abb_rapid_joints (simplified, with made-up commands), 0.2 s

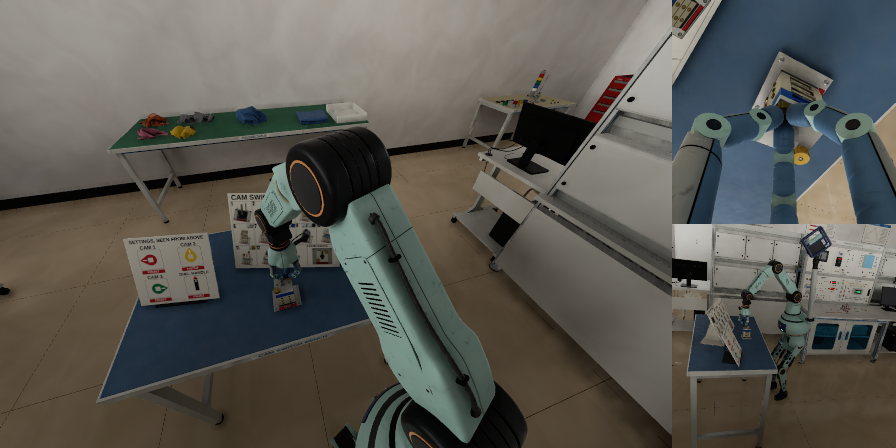R joints -6 33 100 -1 40 -153, 499 54 114, 1 0 -100, -94 35 -1, 5, tips 0 -9 145, 10 5 145, -9 5 145. Torso joints 290. Base. Camera 40 164 748, 61 -41 -68, -56 -83 0
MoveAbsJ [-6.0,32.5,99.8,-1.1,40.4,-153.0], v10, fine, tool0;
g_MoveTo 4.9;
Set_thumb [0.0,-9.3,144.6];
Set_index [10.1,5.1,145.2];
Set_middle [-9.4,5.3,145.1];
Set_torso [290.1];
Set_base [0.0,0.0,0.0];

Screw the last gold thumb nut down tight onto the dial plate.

MoveAbsJ [-6.0,32.7,99.8,-1.3,40.3,-124.8], v10, fine, tool0;
g_MoveTo 0.0;
Set_thumb [0.0,-6.6,143.5];
Set_index [4.9,2.2,142.2];
Set_middle [-3.6,2.2,142.1];
Set_base [0.1,0.0,0.0];
